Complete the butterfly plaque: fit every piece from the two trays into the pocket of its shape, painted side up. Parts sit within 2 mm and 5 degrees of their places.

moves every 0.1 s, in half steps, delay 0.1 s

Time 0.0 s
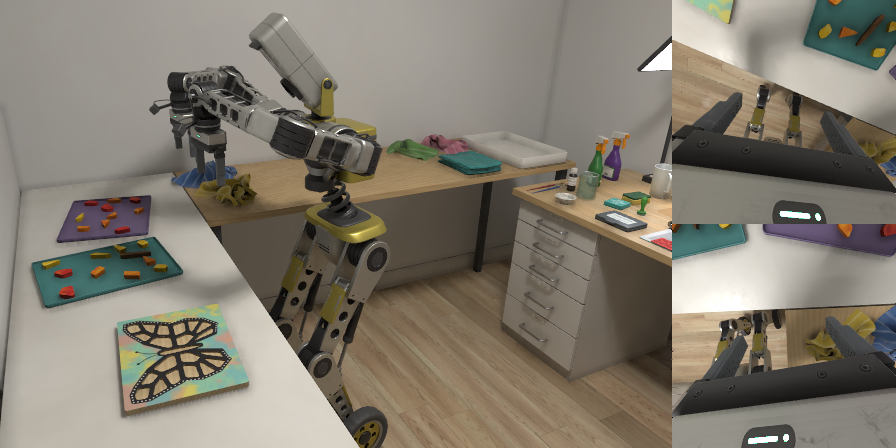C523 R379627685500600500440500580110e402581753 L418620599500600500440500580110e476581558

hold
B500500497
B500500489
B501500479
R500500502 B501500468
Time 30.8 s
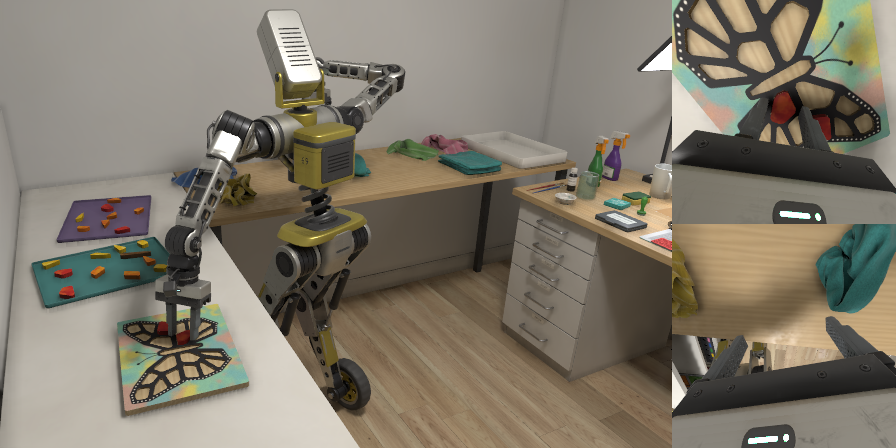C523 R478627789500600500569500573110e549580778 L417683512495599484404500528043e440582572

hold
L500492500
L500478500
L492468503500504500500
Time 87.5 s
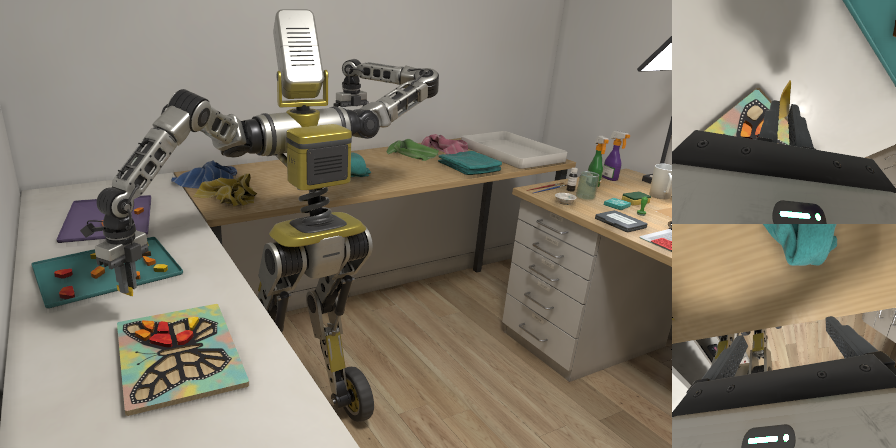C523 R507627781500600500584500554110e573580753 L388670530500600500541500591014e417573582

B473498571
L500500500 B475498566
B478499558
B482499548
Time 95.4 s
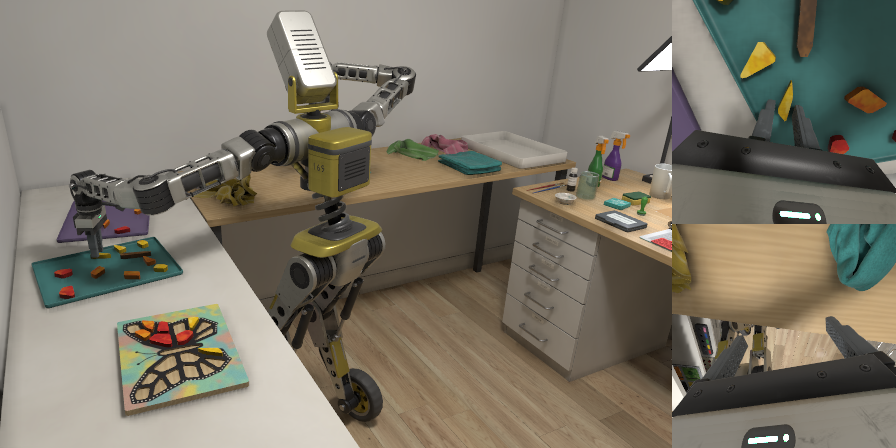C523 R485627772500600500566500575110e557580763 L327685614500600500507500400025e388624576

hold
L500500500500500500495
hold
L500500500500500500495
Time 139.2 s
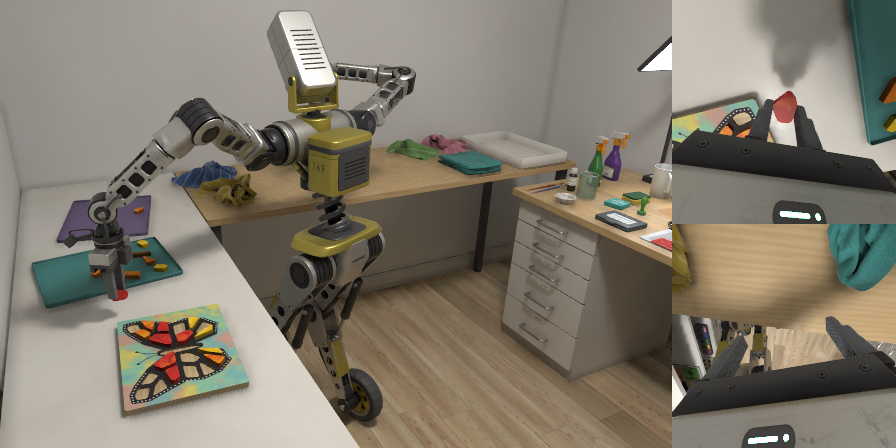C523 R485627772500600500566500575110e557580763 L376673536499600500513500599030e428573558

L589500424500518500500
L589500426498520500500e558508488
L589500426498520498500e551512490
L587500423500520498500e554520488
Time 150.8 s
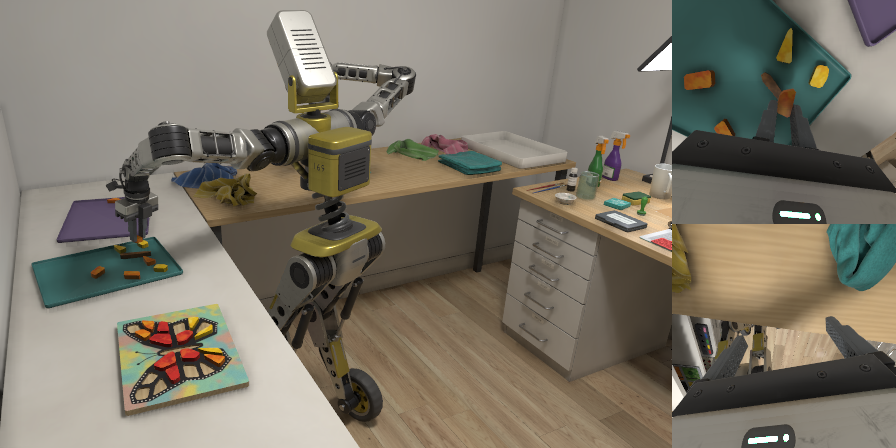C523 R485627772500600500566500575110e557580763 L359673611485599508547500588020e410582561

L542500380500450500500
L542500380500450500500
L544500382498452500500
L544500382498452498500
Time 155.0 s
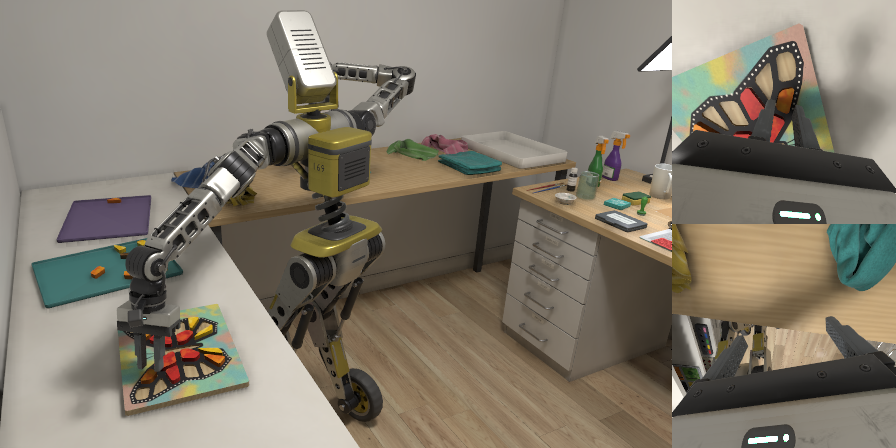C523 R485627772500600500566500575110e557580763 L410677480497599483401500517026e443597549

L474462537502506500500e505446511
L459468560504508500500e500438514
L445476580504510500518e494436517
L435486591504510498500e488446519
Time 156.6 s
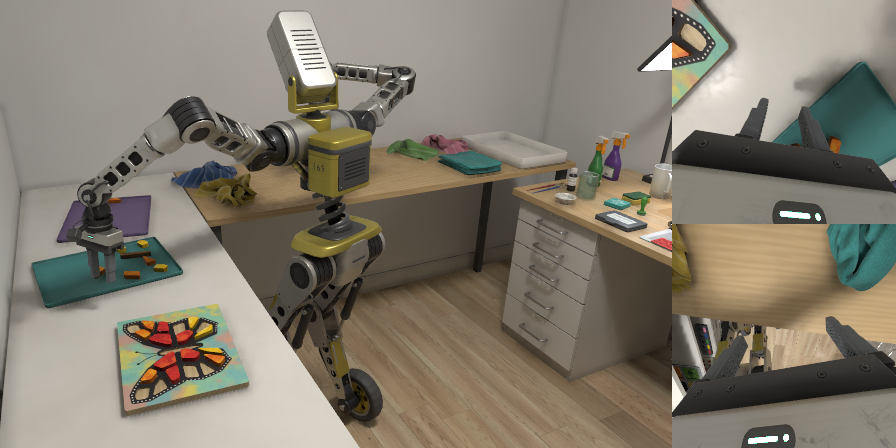C523 R485627772500600500566500575110e557580763 L355670556497600494412501548044e416574562

L431500597504512498500
L431500597504512498500e442532518
L433500597504512498500
L433500597502512500500
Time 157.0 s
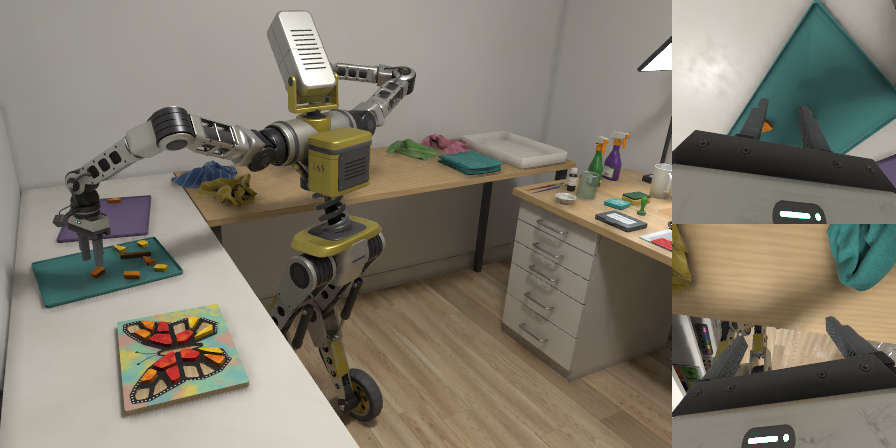C523 R485627772500600500566500575110e557580763 L340670577498600496417501556044e404581565

L433500597502512500500
L433500595504512498500
L436500587504512498500
L443500576502510500500e453658543
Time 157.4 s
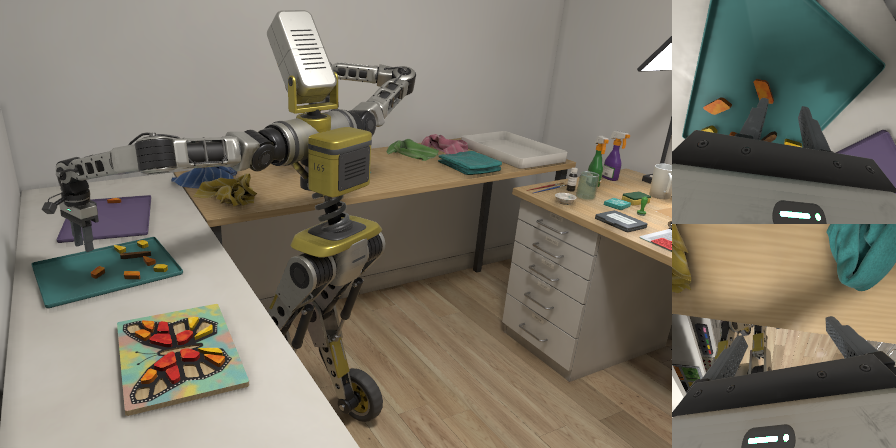C523 R485627772500600500566500575110e557580763 L326670598500600499422501563044e392604570

L452500565502508500500
L464496552
L480496532500504502500
L490496513
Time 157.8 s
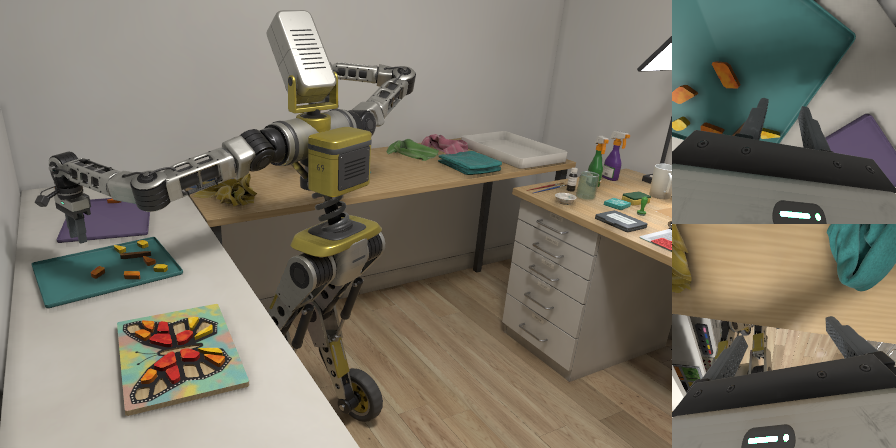C523 R485628772500600500566500575110e557580763 L319670608500600500425501566044e384623580

hold
L500500500
hold
hold
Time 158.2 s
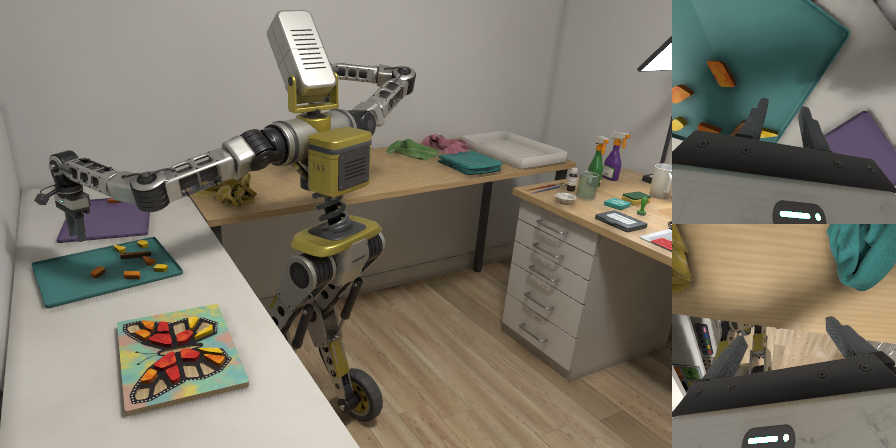C523 R485627772500600500566500575110e557580763 L318670608500600499425500566044e384623581

B501500498
B505500489
B510500475
L498500504 B515499460
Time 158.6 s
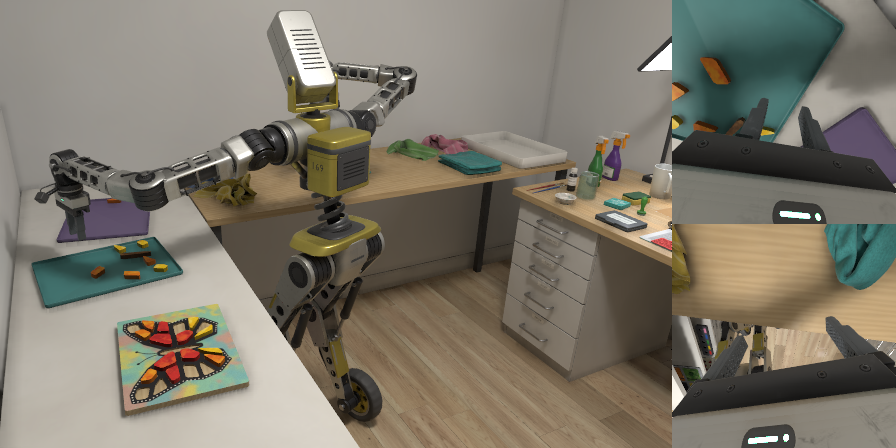C523 R488627774500600500569500572110e559580762 L315669616500600500428500569044e380623586

R502502502 L499500506 B520499448
B524499439
B527499433
R500500500 B528498429
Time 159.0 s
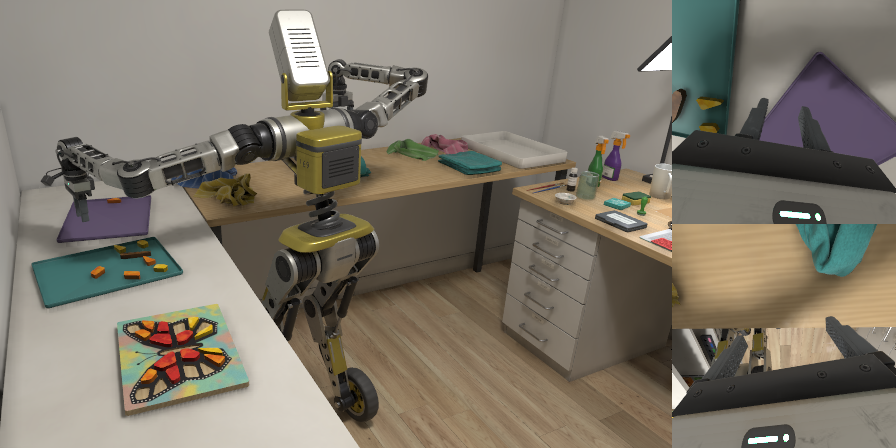C523 R502628779500600500581500559110e570581755 L304670655500600500441500581044e362623614

L500500502 B528498428
B527498430
B525498437
B521499446
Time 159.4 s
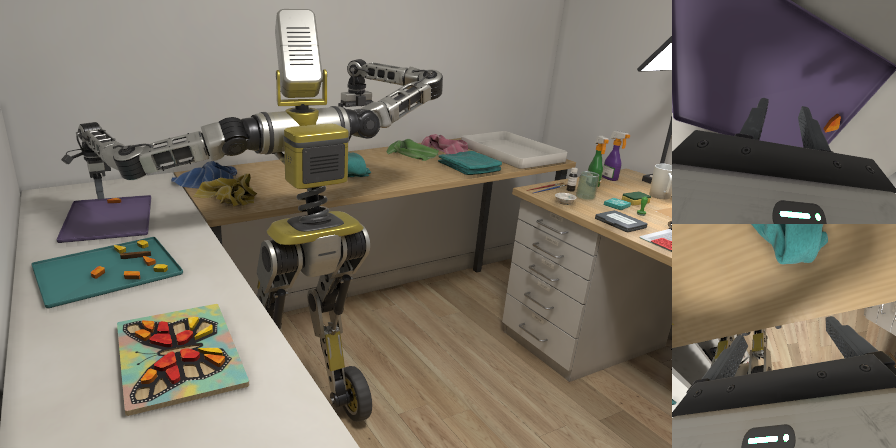C523 R520628783500600500591500541110e581581745 L300670703500600500459500591044e348623651

B516499457
L498498496 B511500470
B506500485
R498498500 L498500496
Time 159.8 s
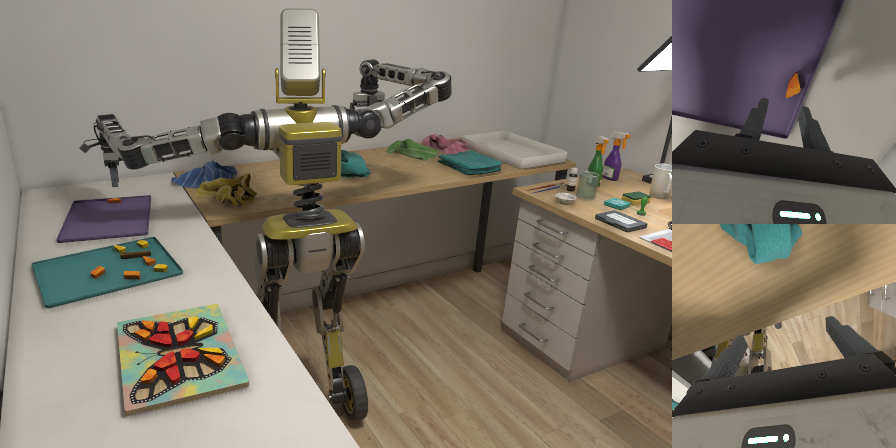C523 R528628783500600500595500532110e585581740 L301669725499600499468500595044e345623668

hold
hold
hold
L500502500
L496514502
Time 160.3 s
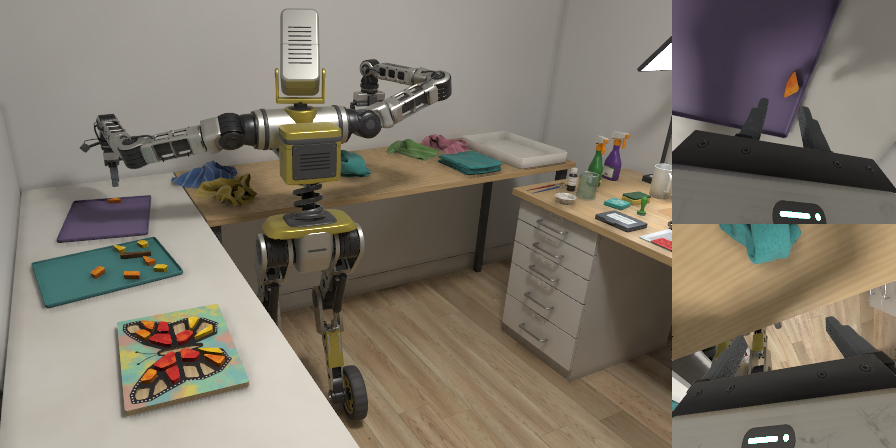C523 R528627783500600500595500532110e585580740 L301670724499600500468500595044e345623667

L491528507
L485536512500498500500
L480538514500496500500
L485530512
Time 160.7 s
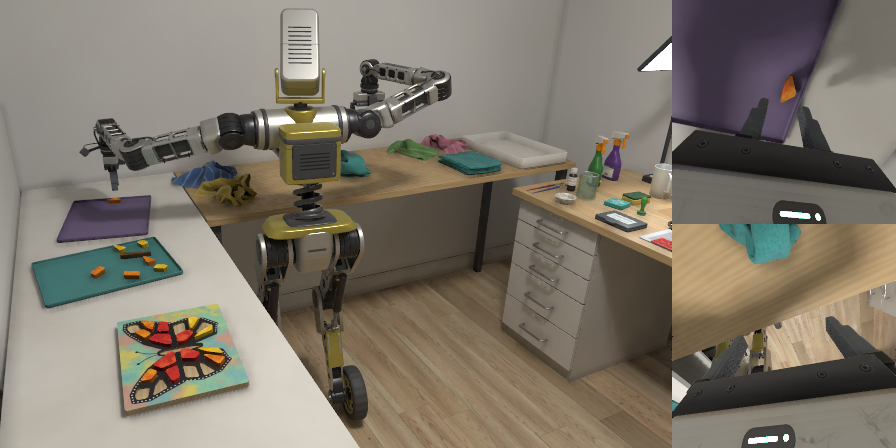C523 R528627783500600500595500532110e585580740 L299676726500600500467500594044e345627672

L491522507
L496510504
hold
L498500500
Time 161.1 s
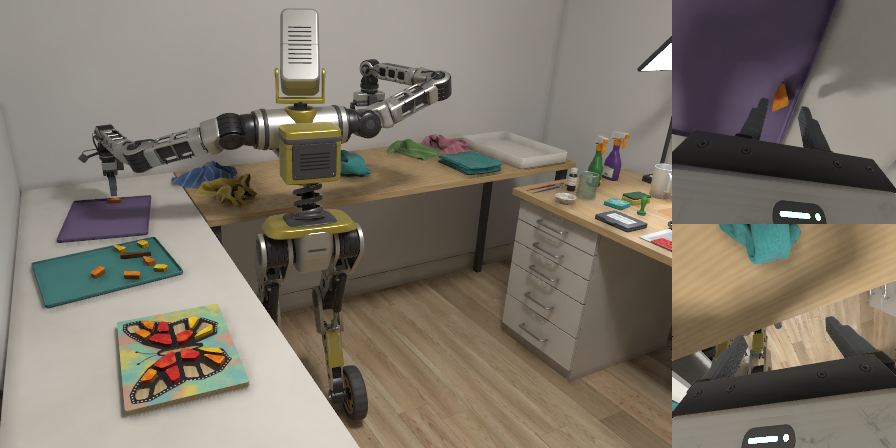C523 R528627783500600500595500532110e585580740 L297680728500600500466500594044e346628674

hold
L500502498500500500495
L500506496
L499514494500498500500
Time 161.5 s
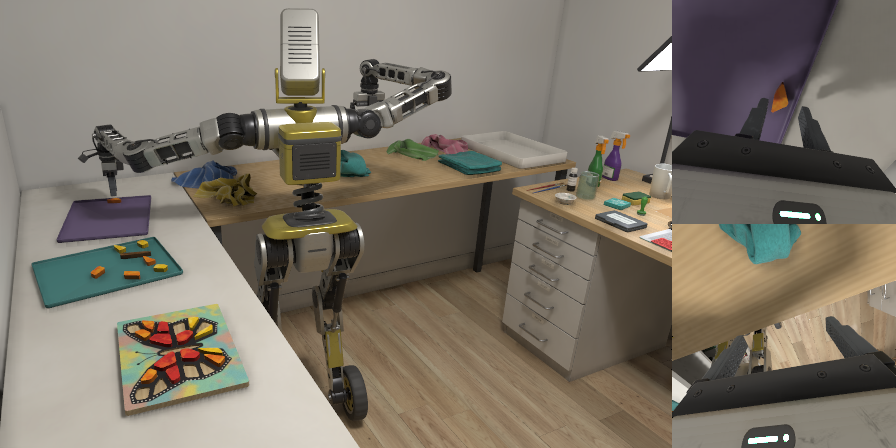C523 R528627783500600500595500532110e585580740 L297680727500600500467500594044e346628674

L499520494
L498522496
L500518498
L500512500500500500495
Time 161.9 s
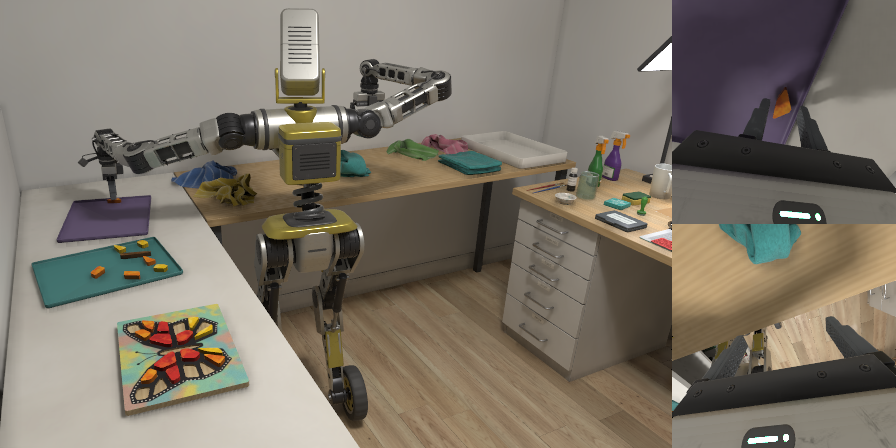C523 R528627783500600500595500532110e585580740 L297684726500600500466500594039e346629673

hold
L500502500500500500495
hold
L500500500500500500495
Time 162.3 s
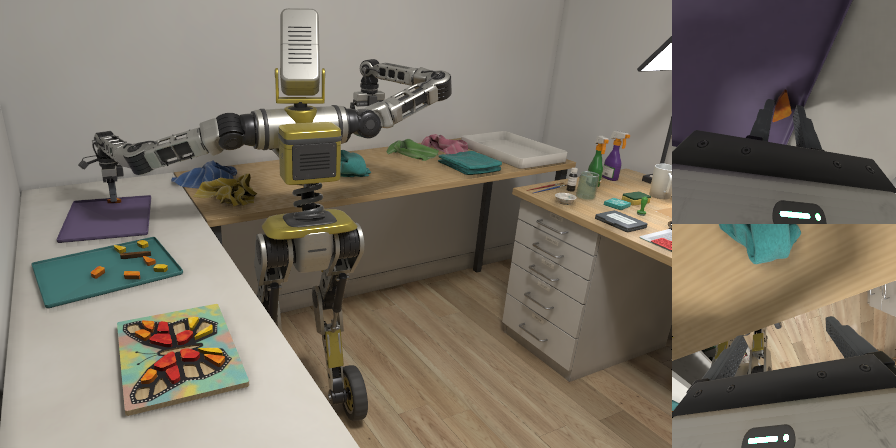C523 R528627783500600500595500532110e585580740 L297685726500600500466500594029e346630674

hold
L500500500500500500495
hold
L500496500
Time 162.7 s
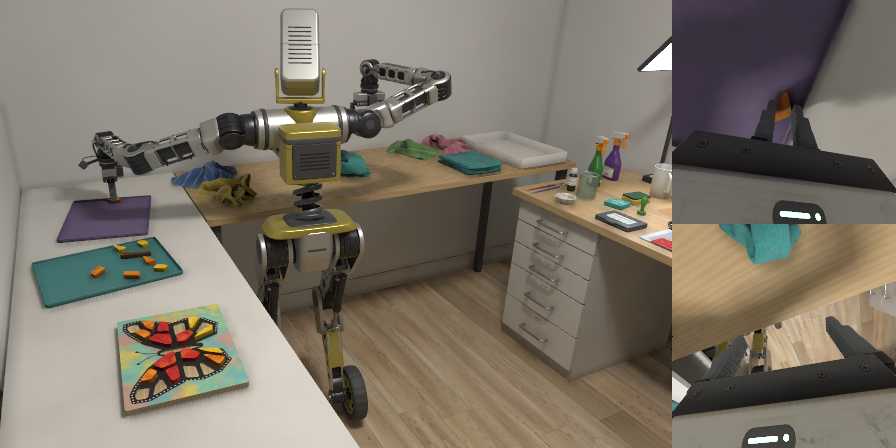C523 R528627783500600500595500532110e585580740 L297685726500600500466500594022e346630674

L500476500
L500456498500502500495
L504450486500510500500
L506454466500518500500
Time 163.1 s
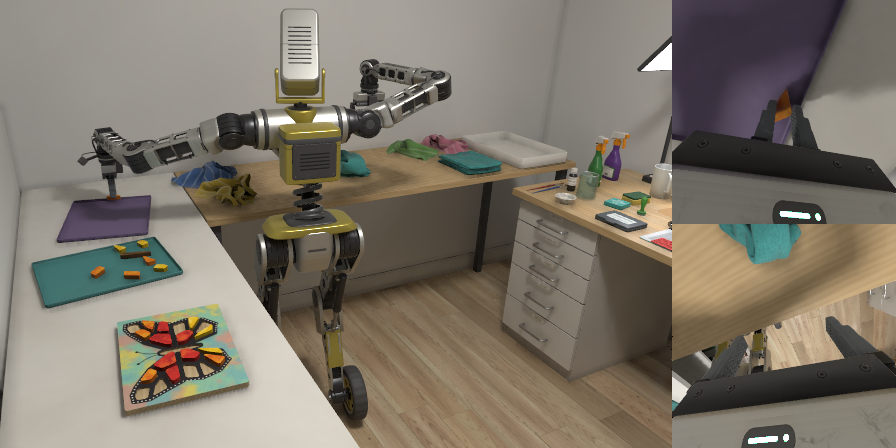C523 R528627783500600500595500532110e585580740 L297679726500600500467500594022e345627671

L509462439500534500500
L511468419500550500500e496394407
L516478411500558498500e507344418
L518486409500556498500e520342444
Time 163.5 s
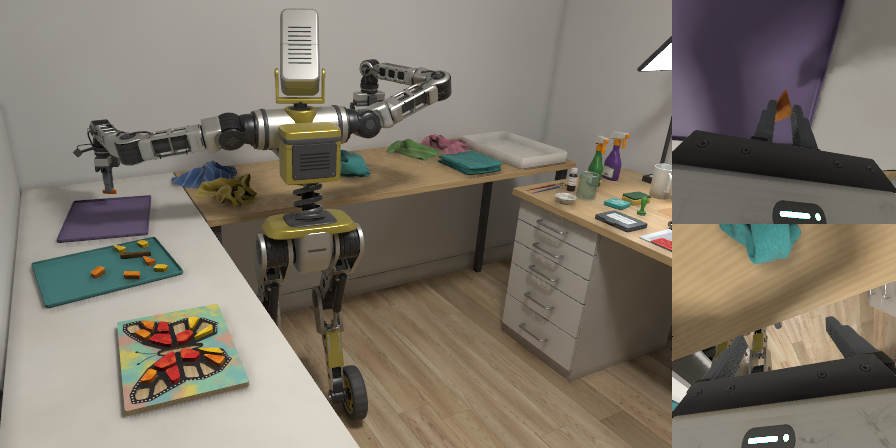C523 R528627783500600500595500532110e585580740 L299671712499600500496500600022e345605654

L519492406500558498500
L518496391500564498500
L519498383500568498500
L519500383500570500500
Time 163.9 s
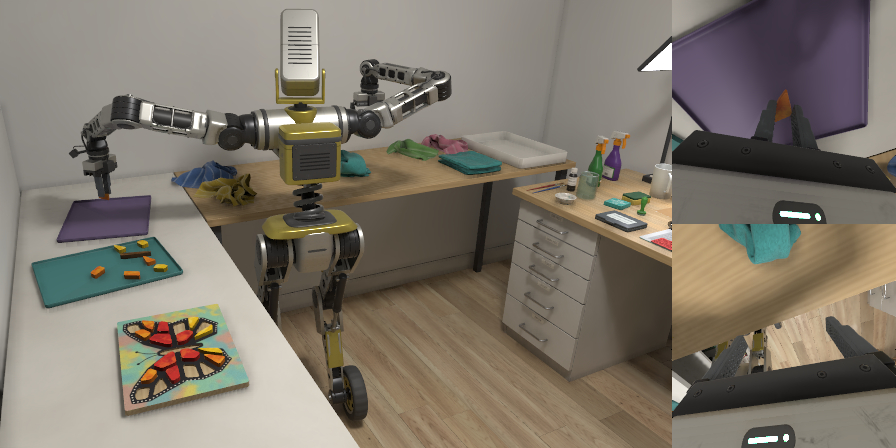C523 R528627783500600500595500532110e585580740 L303670690500600500542500591022e353583645

L519500383500572500500
L519500385498572500500
L519500385498570500500
L519502385498570500500
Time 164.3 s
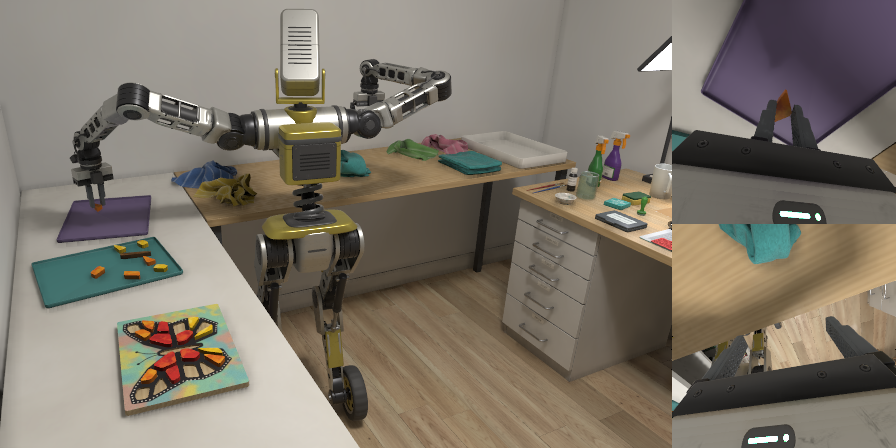C523 R528627783500600500595500532110e585580740 L308670665500600500582500557022e363577633

L519500385500572500500
L519500385500572500500e544502451
L519500385498572500500e543502459
L519500385498572502500e543510459
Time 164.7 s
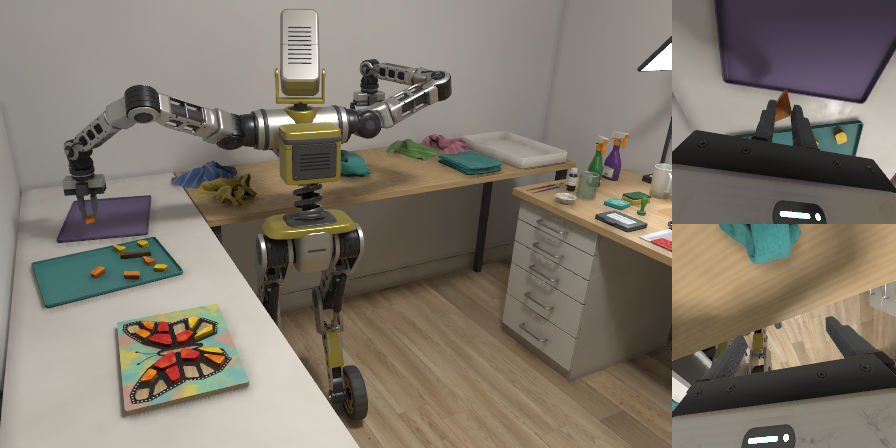C523 R528627783500600500595500532110e585580740 L312670640500600501600500508022e373577622

L518500393500568502500e541518458
L517500405500560500500e536522464
L513500425498548500500
L508500451498532500500
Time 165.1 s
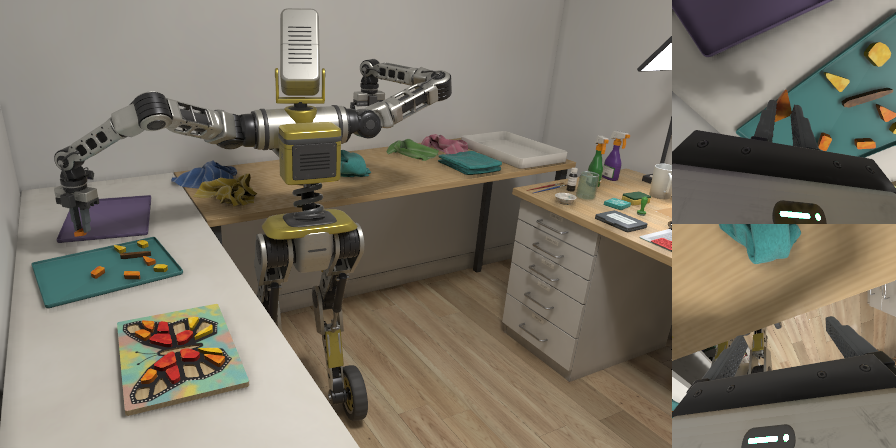C523 R528627783500600500595500532110e585581740 L316670618500600501592500461022e381582614

L505500474498518500500
L501500490
hold
hold
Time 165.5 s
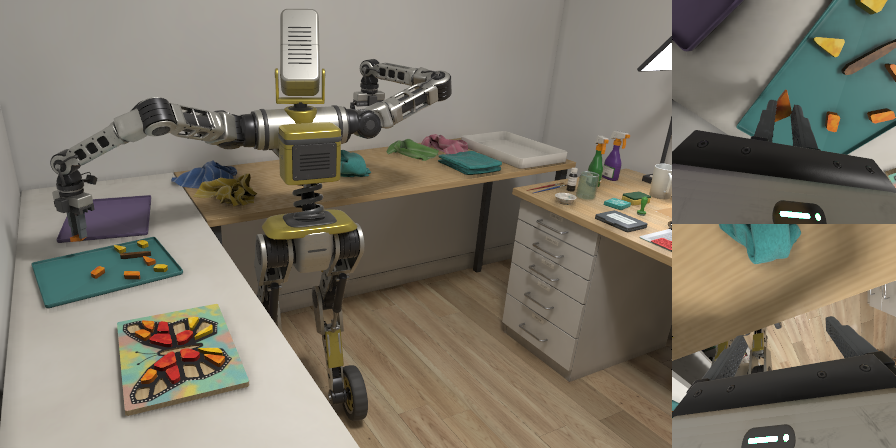C523 R528627783500600500595500532110e585580740 L317670613500600500587500451022e382583613

B499500501
B495500507
B487500518
B478499532
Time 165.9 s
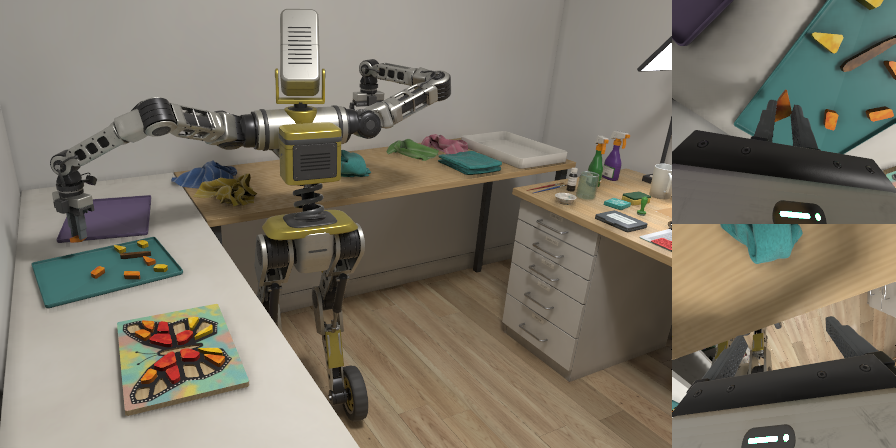C523 R526628783500600500594500534110e584580740 L320670607500600499588499453022e384583609

L503500494 B469499544
R498500498 B462498555
R498500500 B457498563
L500500498 B452497569
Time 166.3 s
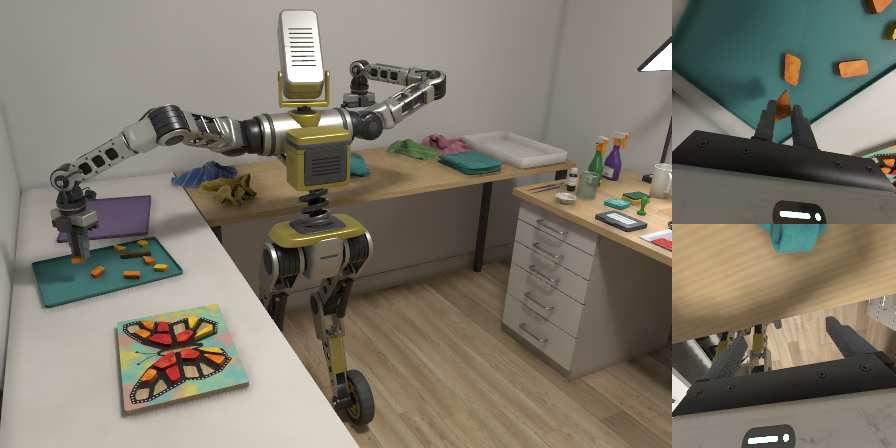C523 R515628775500600500587500549110e579580743 L340670568500600500595500468022e403583581

B449497573
L502500498 B449496575
B450496574
R500500502 B452496570
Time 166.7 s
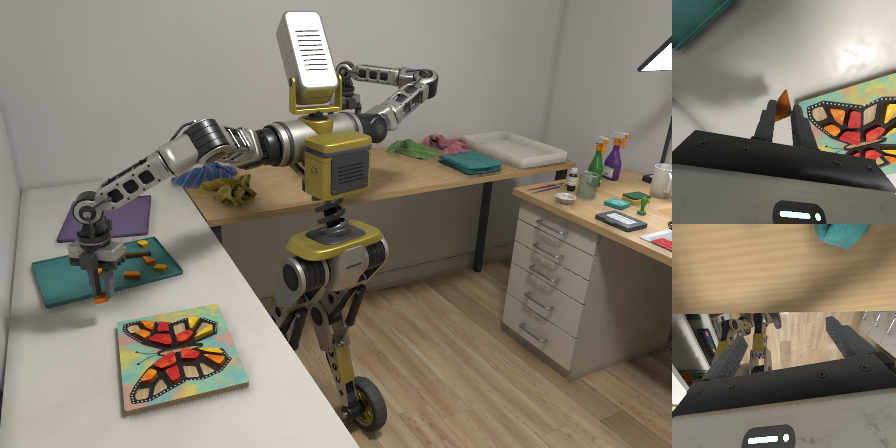C523 R502627762500600500574500567110e572580745 L378670521500600500599500490022e437583547

B456497564
R500500500 B462498556
L498498502 B469499546
B477499535
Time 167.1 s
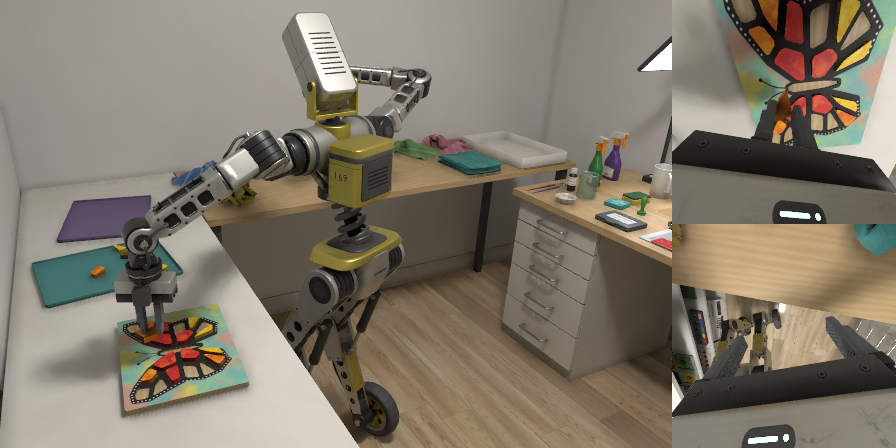C523 R495627749500600500561500579110e566580745 L414670491500600500600500507022e468583527

L498500502 B485500522
R502502502 L498500504
L496500504
hold
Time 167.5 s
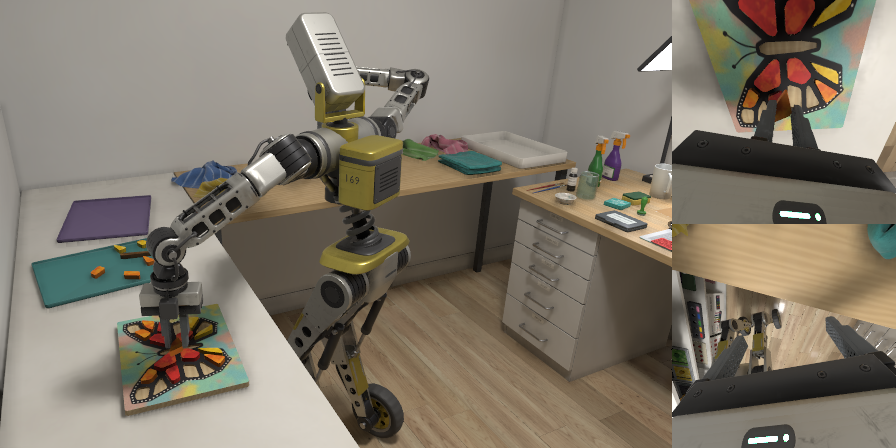C523 R494627747500600500558500581110e565580745 L422670485500600500599500511022e475583524

hold
hold
hold
hold
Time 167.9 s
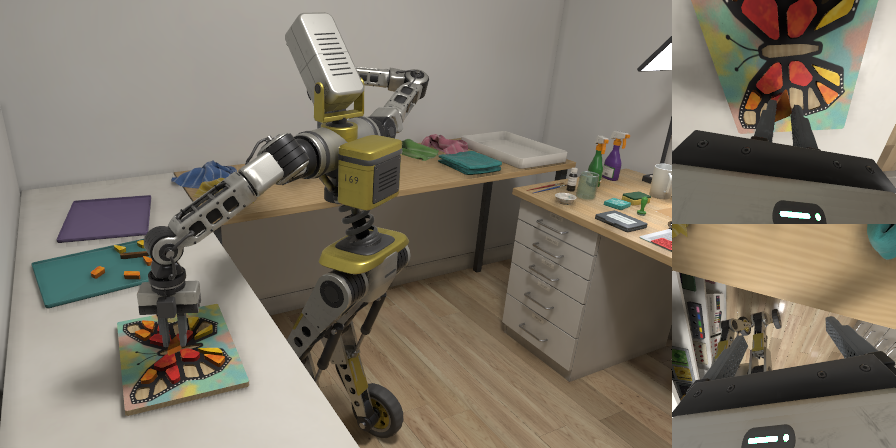C523 R494628747500600500558500581110e565580745 L422670486500600500599500511022e474583524

L497510488500498500500
L491522469500496500500
L486530446500492500500
L483532434500490500500
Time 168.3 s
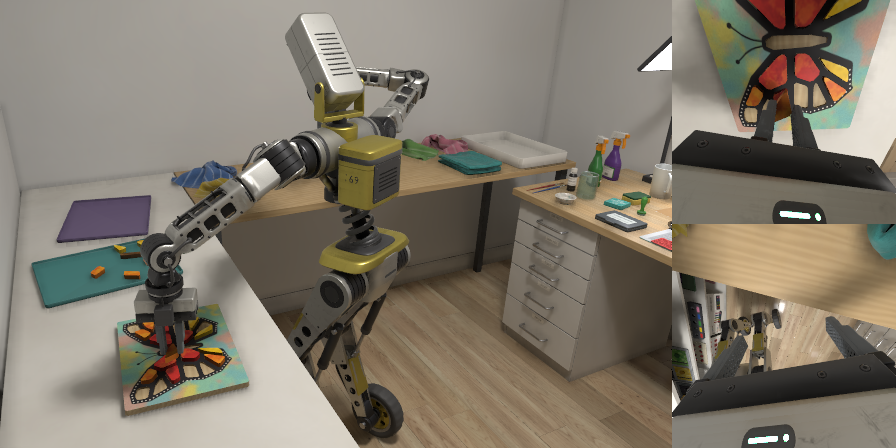C523 R494628747500600500558500581110e565581745 L420674479500600500599499514022e470589522

L484530444
L490524463498496500500
L496512483
L498504496
